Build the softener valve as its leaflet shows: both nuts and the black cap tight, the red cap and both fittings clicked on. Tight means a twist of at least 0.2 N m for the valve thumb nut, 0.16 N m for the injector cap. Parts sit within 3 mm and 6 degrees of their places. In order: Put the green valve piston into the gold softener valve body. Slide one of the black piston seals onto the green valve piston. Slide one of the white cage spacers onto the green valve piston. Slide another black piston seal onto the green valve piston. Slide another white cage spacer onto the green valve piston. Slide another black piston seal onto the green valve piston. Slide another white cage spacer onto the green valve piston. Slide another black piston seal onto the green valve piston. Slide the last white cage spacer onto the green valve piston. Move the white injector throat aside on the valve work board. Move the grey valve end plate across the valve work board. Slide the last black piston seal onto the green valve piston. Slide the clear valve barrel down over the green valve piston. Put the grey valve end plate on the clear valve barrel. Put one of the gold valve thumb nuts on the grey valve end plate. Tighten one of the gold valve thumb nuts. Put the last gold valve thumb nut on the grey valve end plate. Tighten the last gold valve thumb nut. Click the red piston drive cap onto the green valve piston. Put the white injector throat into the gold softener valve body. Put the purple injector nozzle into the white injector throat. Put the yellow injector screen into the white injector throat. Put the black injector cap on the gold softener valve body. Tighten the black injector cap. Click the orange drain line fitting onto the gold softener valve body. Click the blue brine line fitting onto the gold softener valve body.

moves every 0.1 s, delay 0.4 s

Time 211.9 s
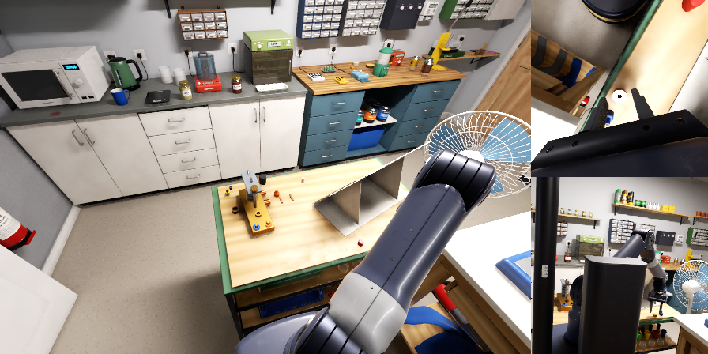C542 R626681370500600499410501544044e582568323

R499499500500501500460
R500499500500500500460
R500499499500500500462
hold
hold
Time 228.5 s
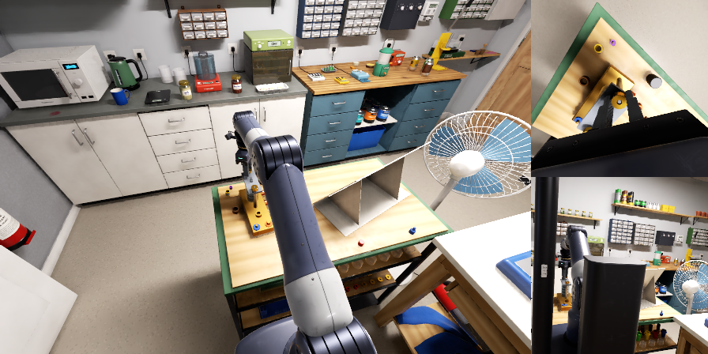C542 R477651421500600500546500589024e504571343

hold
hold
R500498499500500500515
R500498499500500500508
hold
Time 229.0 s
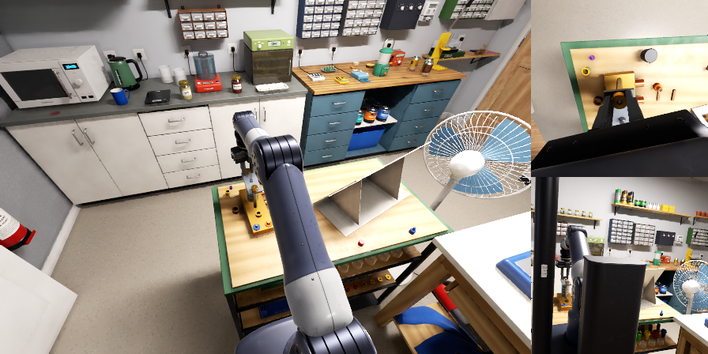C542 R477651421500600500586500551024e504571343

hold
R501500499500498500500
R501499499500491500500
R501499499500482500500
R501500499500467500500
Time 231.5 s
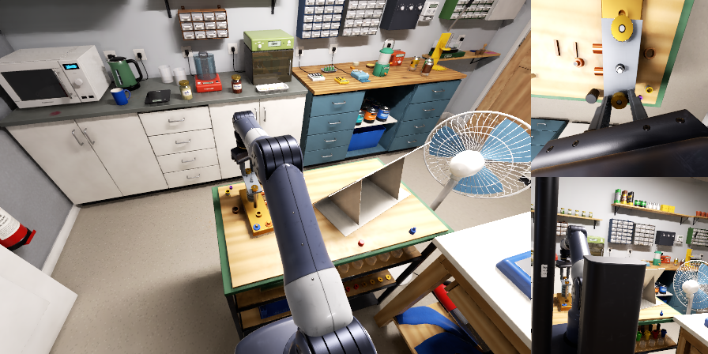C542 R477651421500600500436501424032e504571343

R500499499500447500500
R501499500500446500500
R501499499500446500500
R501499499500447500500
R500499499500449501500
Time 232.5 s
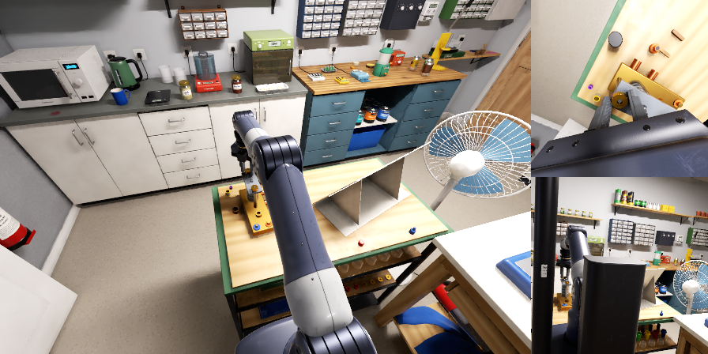C542 R477650421500600500596500473032e504571343

hold
hold
R501499500501504500500
R501499500501522500500
R501499500500541500500
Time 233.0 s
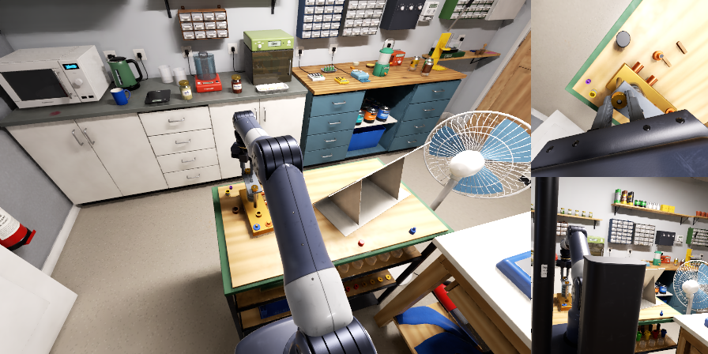C542 R477651421500600500597500476025e504572343

R501499500500550500500
R501499499501552500500
R501499499500551500500
R501499499500551500500
R501499499500551500500
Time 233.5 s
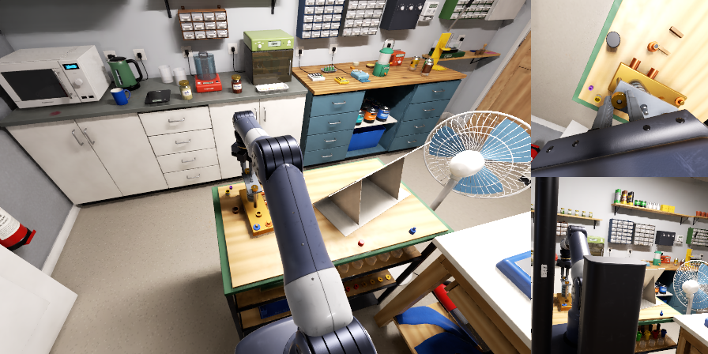C542 R477651421500600500579500438025e504572343

R501499499500552500500
R501499499500552500500
R501499499500552500500
R501499499500552499500
R501499499500552500500
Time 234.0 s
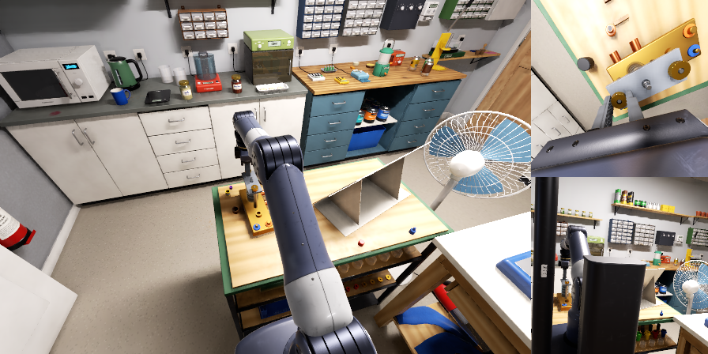C542 R477651421500600500493500400025e504571343

R501499498500550500500
R501499498500552500500
R501498498500552500500
R501498498500551500500
R500498498500551500500
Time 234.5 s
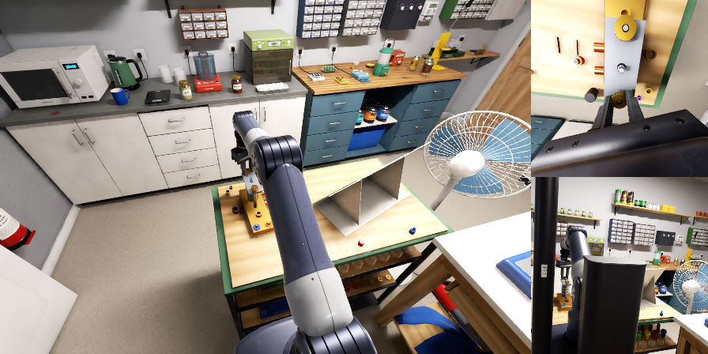C542 R477651421500600500413500451025e504571343

R500498498499551500500
R500498498499552500500
R500498498500551500500
R500498498500551500500
R500498499499551500500
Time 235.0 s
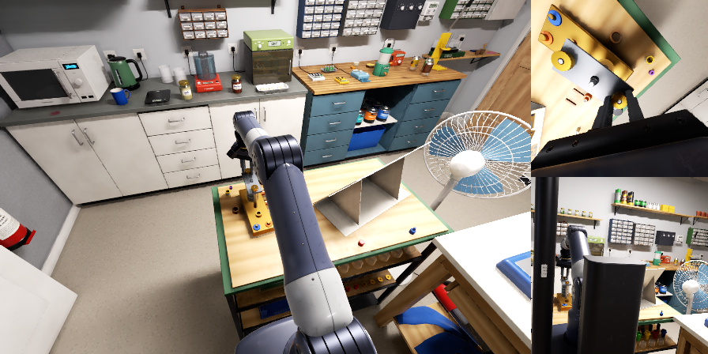C542 R477651421500600500411500546025e504571343

R500498499500551500500
R500498499500551500500
R500498499500551500500
R500498499500552500500
R500498499500551500500
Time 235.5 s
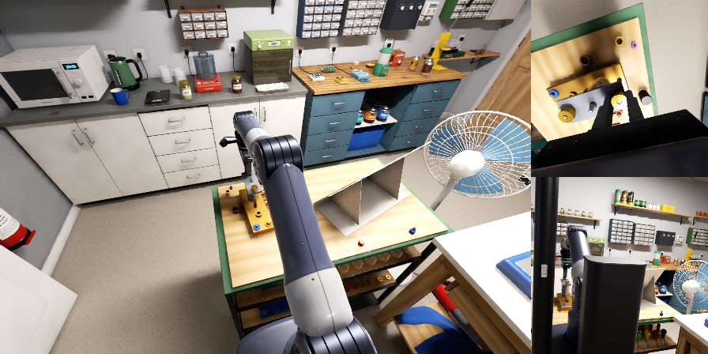C542 R477651421500600500489500599025e504571343

R500498499500547500500
R500498499500530500500
hold
R500498499500502500500
hold
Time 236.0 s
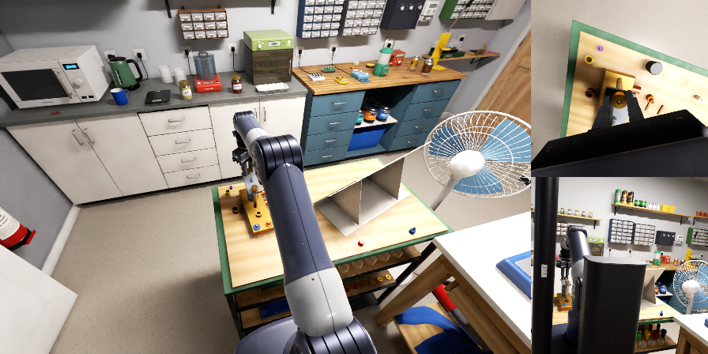C542 R477651421500600500576500565025e504571343

hold
R500498499500499500515
R500498500500499500508
hold
hold
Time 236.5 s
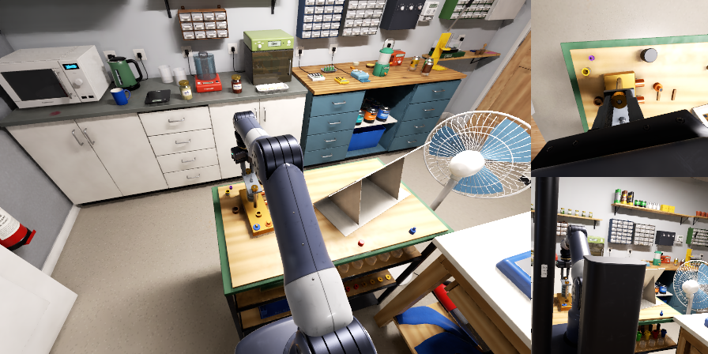C542 R477651421500600500586500550025e504571343

R501499499500499500500
R501500499500492500500
R501500499500482500500
R501500499500467500500
R501499499500453500500
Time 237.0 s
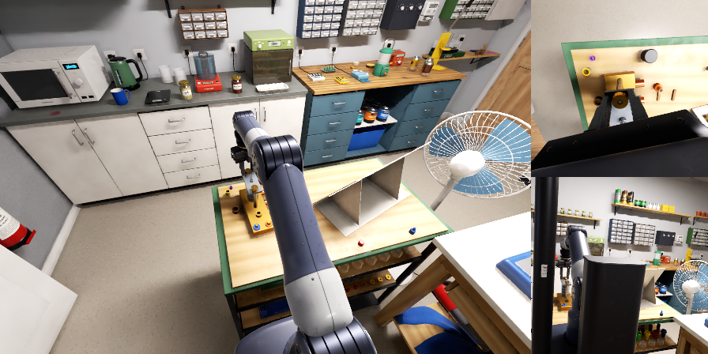C542 R477650421500600500586500551033e504571343

R501499499500447500500
R501499499500446500500
R501499499500445500500
R501499499500447500500
R500499499500446500500
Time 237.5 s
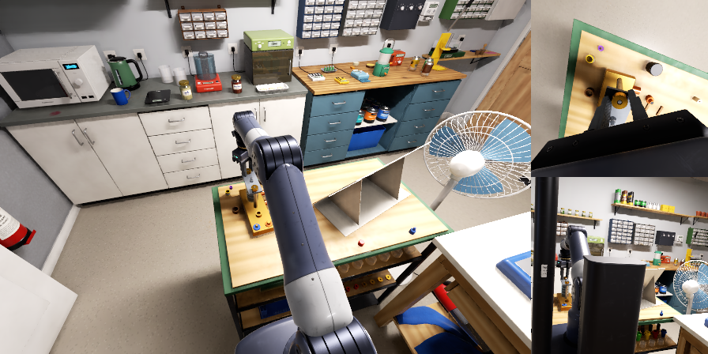C542 R477651421500600500544500590033e504571343

R500499499500446501500
R501499499499446500500
R502499499500447500500
R500500499500446500500
R501499499500445500500
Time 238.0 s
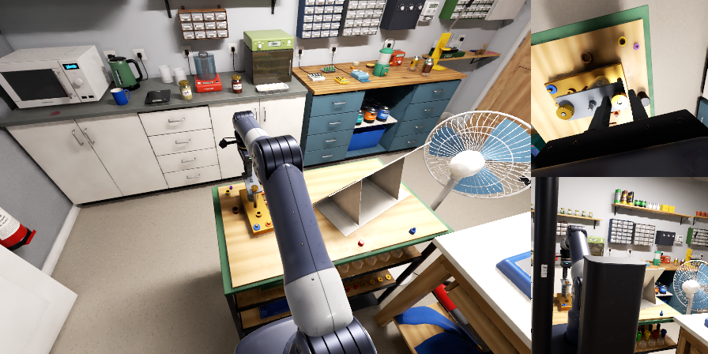C542 R477651421500600500444500583033e504571343

R501499499500446500500
R501499499500446501500
R501499499500446500500
R501499500500445500500
R500499499500446500500
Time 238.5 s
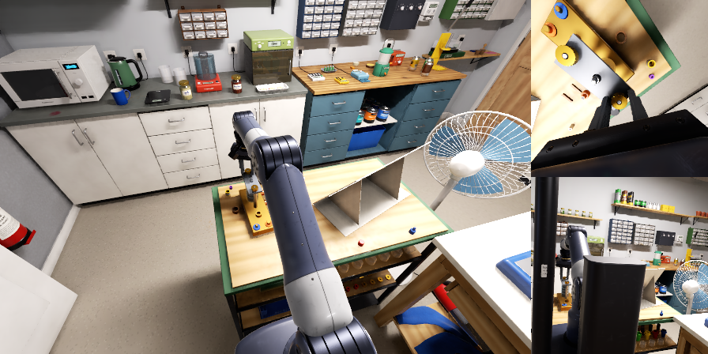C542 R477651421500600500400500496033e504571343

R501499499500446500500
R501499499500446500500
R501499499500447500500
R501500499500446500500
R500499499500446500500
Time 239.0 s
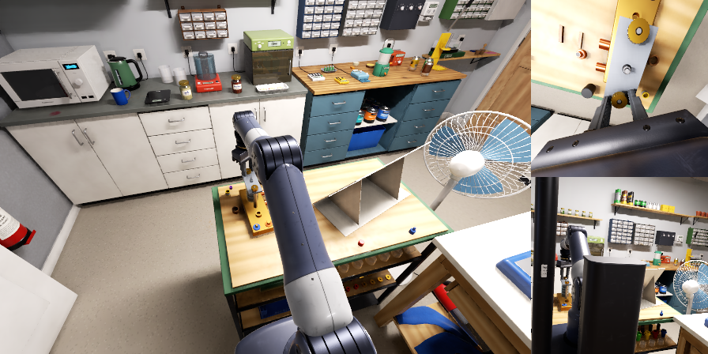C542 R477651421500600500453500412033e504571343

R500499499500447500500
R501499499500446501500
R501499500500445501500
R501499500500450500500
R501499499500468500500
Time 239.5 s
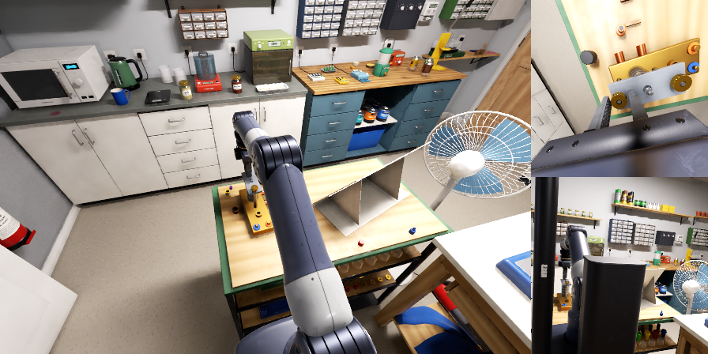C542 R477651421500600500551500414033e504571343

hold
hold
R500500499500500500467
hold
hold
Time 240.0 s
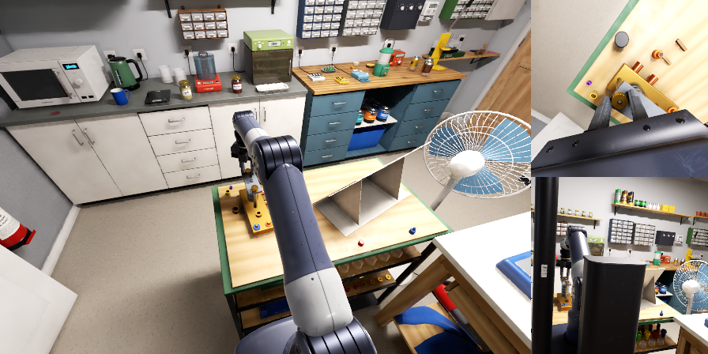C542 R477651421500600500597500477033e504572343

hold
R501499499501504500500
R501499499501522500500
R501499499500542500500
R501499499500550500500
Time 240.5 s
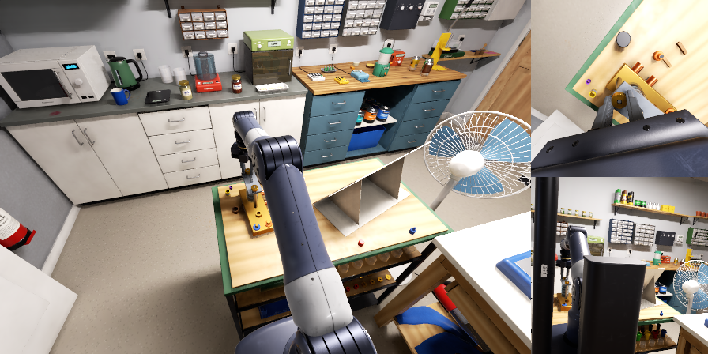C542 R477651421500600500597500477025e504572343

R501499499500551500500
R501499499500551500500
R501499499500552500500
R501499499500552500500
R501499499500551500500
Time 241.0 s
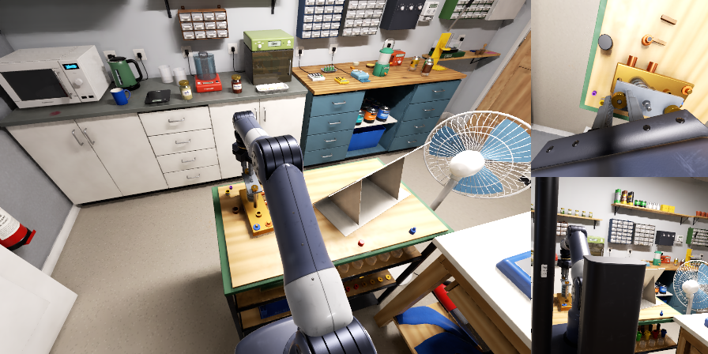C542 R477651421500600500566500425024e504571343

R501499499500551500500
R501499499500551500500
R501499499500552500500
R501499499500552500500
R501499499500552500500
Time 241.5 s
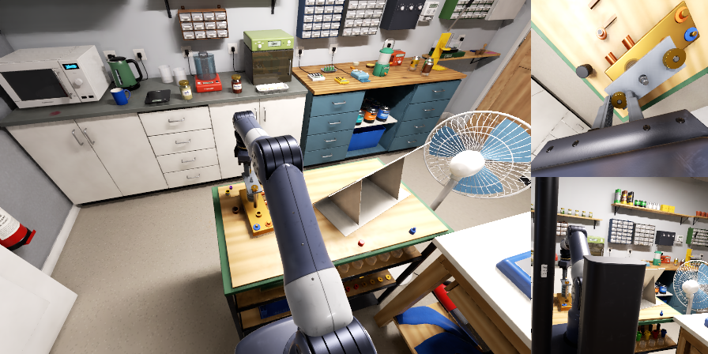C542 R477651421500600500474500404024e504571343

R501499499500551500500
R501499499500551500500
R501499499500551500500
R500498499500551500500
R500498499500552500500
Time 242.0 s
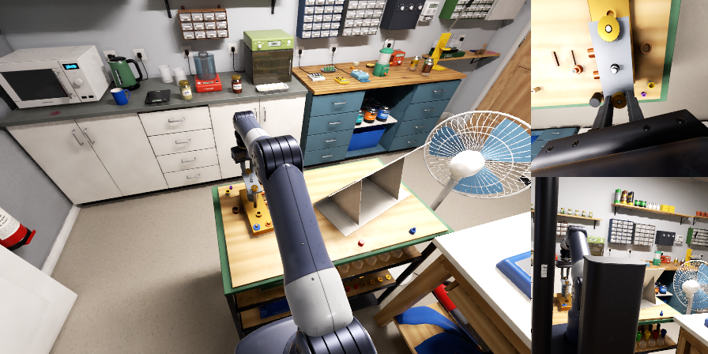C542 R477651421500600500405500469024e504571343

R500498499500551500500
R500498499500551500500
R500498499499551500500
R500498499499550500500
R500498499500552500500
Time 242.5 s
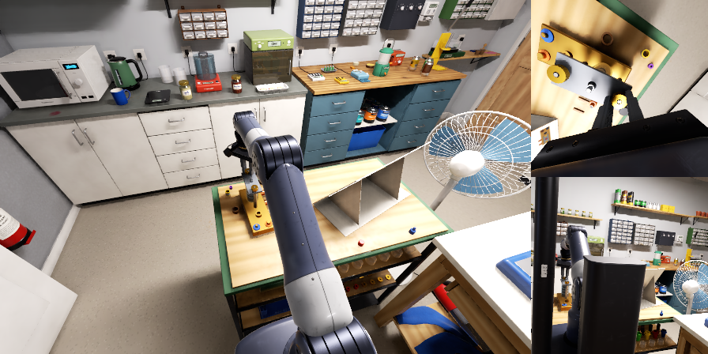C542 R477651421500600500422500562024e504571343

R500498499500552500500
R500498499500552499500
R500498499500551499500
R500498499500552500500
R500498499500547500500
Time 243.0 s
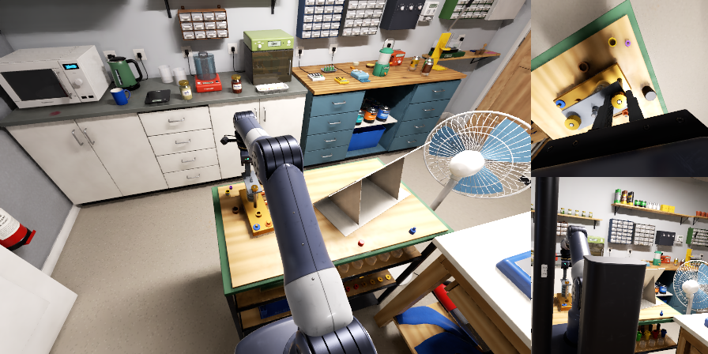C542 R477651421500600500509500600024e504571343

R500498499500529500500
hold
hold
hold
R500498499500500500515
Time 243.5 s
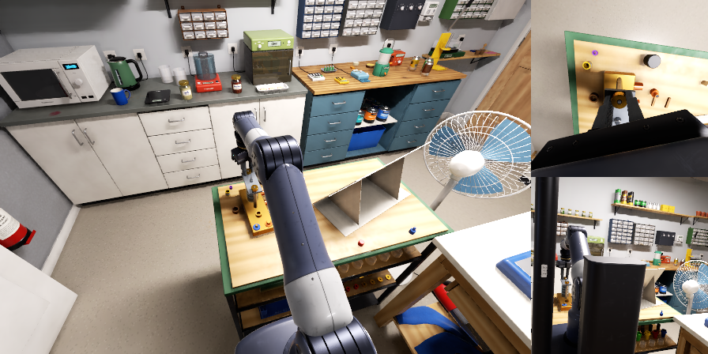C542 R477651421500600500584500554024e504572343

R500498499500500500508
hold
hold
R501500499500496500500
R501500499500488501500
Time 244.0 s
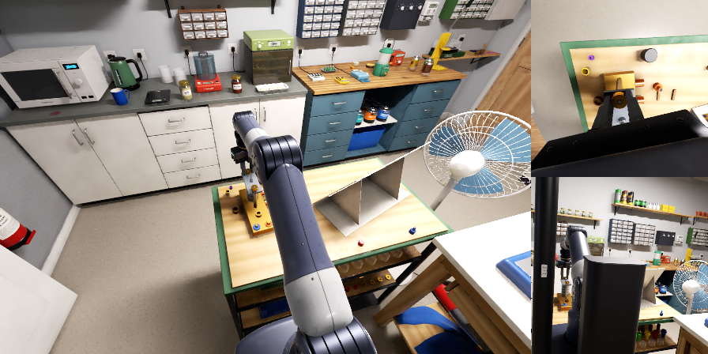C542 R477651421500600500586500551033e504572343

R501500499500474501500
R501499499500459500500
R501499499500450500500
R501499499500446500500
R501500499500445500500
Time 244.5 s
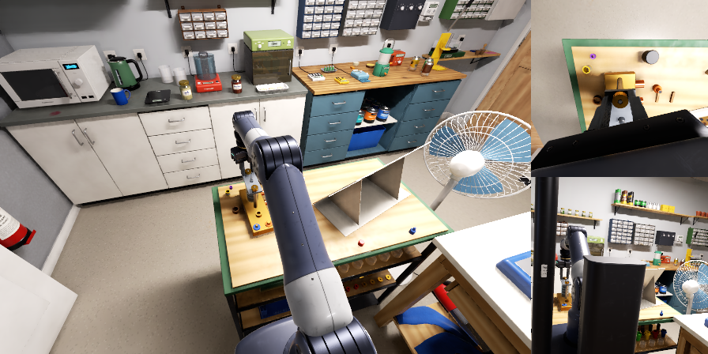C542 R477651421500600500578501562032e504572343

R501499499500446501500
R501499499500446501500
R501499500500446500500
R500499499500446500500
R501499499500446501500
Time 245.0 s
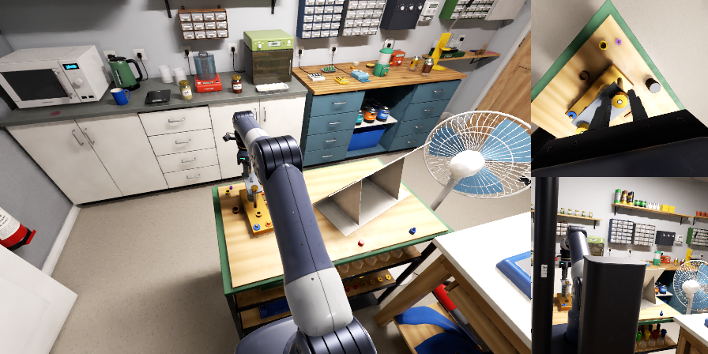C542 R477651421500600500494500600032e504572343

R501499499500446501500
R501499499500446500500
R500499499500447500500
R501499499500446500500
R501500499500445500500
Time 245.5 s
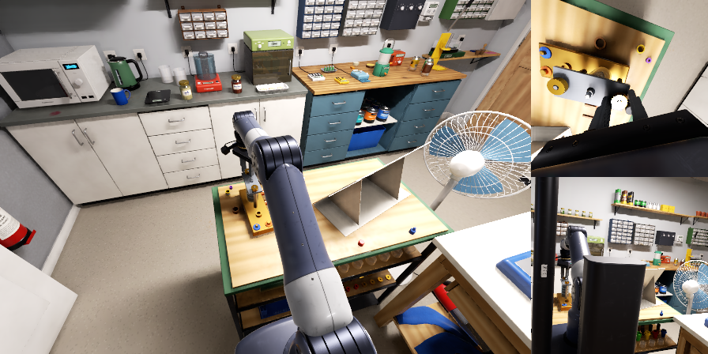C542 R477651421500600500411500545032e504572343

R501499499500447500500
R501499500500447500500
R501499500500447501500
R501500499500446501500
R501499499500446500500
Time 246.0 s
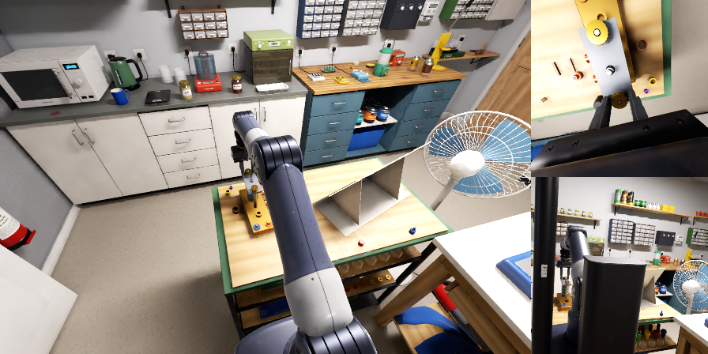C542 R477651421500600500416500446032e504572343

R500499499500446500500
R500499499500445500500
R501499499500446500500
R501499499500446501500
R501499499500446501500
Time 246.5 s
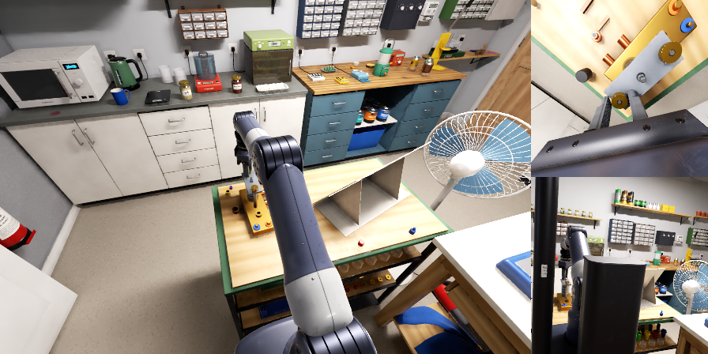C542 R477651421500600500502500400032e504572343

R501499499501447500500
R501499499501459500500
R500499499500480500500
hold
hold
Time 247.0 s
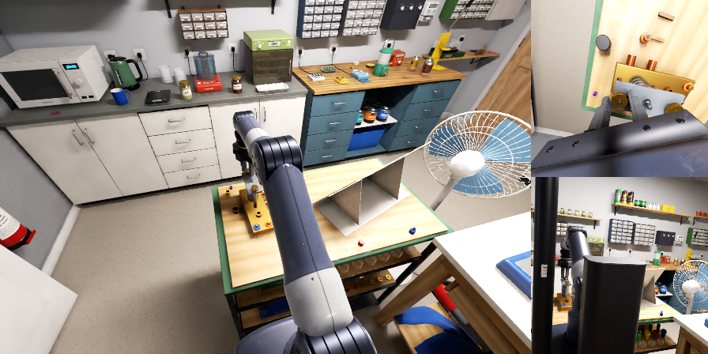C542 R477651421500600500587500451032e504571343

R501499499500500500467
hold
hold
hold
hold
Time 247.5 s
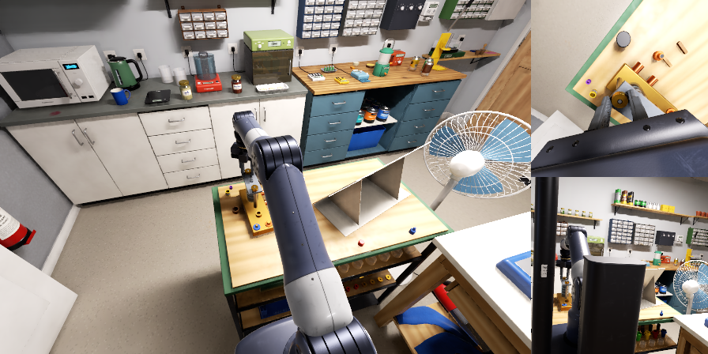C542 R477651421500600500597500477032e504572343

hold
R501500500500512501500
R501500500500534500500
R501500499501549500500
R501499499501554500500
R501499499500552500500
R501499499500553500500
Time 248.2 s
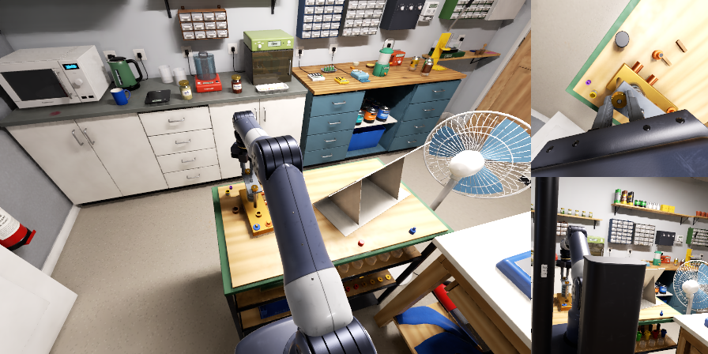C542 R477651421500600500593500463025e504572343

R501499499500553500500
R501499499500553500500
R501499499500553500500
R501499499500554500500
R501499499500553500500
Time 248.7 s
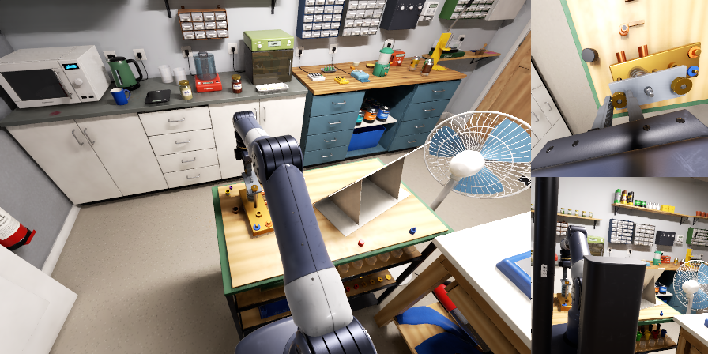C542 R477651421500600500518500402025e504571343

R501499499500554499500
R501499499500554499500
R501499498500552500500
R501499498500553500500
R501499498500554500500
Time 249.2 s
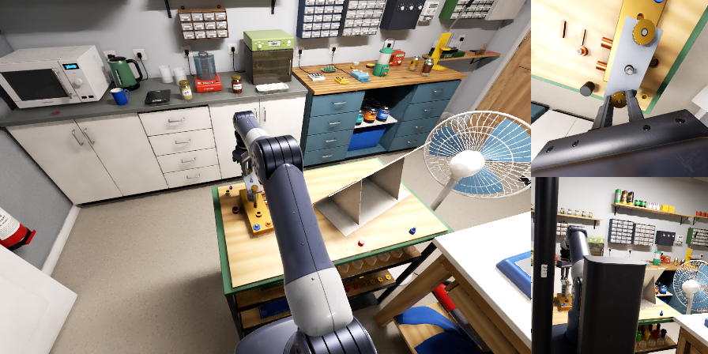C542 R477651421500600500425500434025e504572343

R501499498500554500500
R500499498500554500500
R500499498500554500500
R500499499500552500500
R500499499500554500500
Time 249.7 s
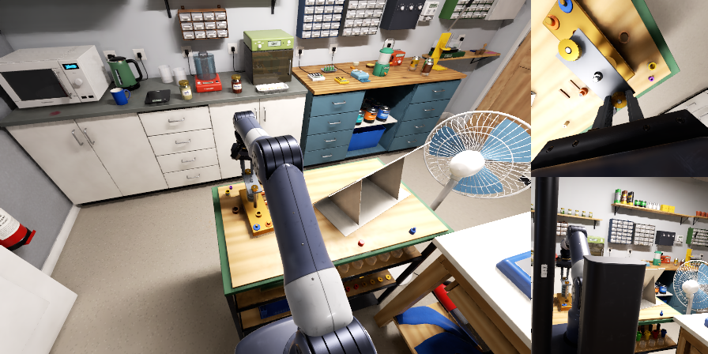C542 R477651421500600500404500528025e504571343

R500499499499554500500
R500499499499553500500
R500499499500553500500
R500499499500541500500
R500499499500520500500
